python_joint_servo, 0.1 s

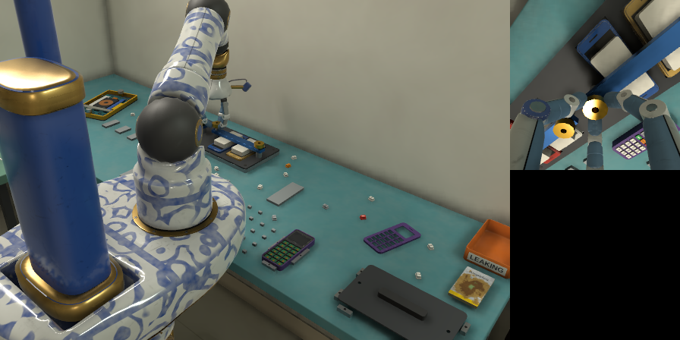R joints -30 63 12 60 -12 58 -154, 551 359 869, 0 0 -100, -96 -27 0, 24, tips 0 -19 147, 17 11 146, -18 10 147. Torso joints 580. Base. Camera -438 -591 1516, 67 54 -51, 64 -77 2
arm.servo_j([-0.530, 1.103, 0.204, 1.041, -0.210, 1.017, -2.685])
arm.gripper.move(0.024)
arm.move_thumb(0.000, -0.019, 0.147)
arm.move_index(0.017, 0.011, 0.146)
arm.move_middle(-0.018, 0.010, 0.147)
torso.move(0.580)
base.move(0.000, 0.000, 0.000)

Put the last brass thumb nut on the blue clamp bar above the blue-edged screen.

arm.servo_j([-0.532, 1.107, 0.201, 1.040, -0.207, 1.014, -2.669])
arm.gripper.move(0.009)
arm.move_thumb(0.000, -0.011, 0.143)
arm.move_index(0.008, 0.005, 0.142)
arm.move_middle(-0.007, 0.003, 0.142)
base.move(0.000, 0.000, -0.001)
